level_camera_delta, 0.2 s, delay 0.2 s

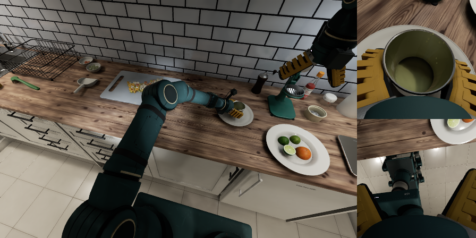R 352 257 346, 0 100 0, 97 0 -26, 87. L 327 617 572, 87 48 13, 15 0 -99, 61. Camera 663, 0 78 63, 100 0 0

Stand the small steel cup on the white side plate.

R500500500 L499501500500500500526
